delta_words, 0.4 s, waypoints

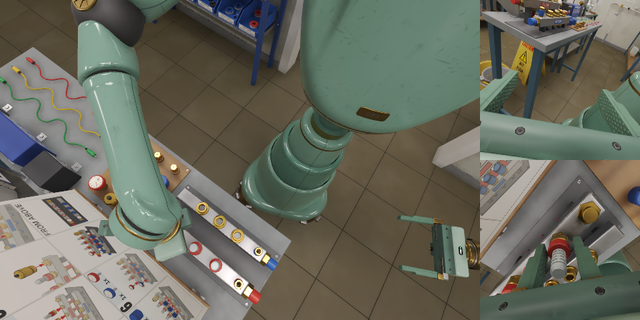R -106 549 57, 1 100 -1, -34 1 94, 36. L 451 619 41, -96 21 19, 18 -6 98, 110. Base. Camera 673, 5 92 38, 100 -6 0

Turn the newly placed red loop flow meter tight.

R right 0 ccw 56 tipleft 1 L right 0
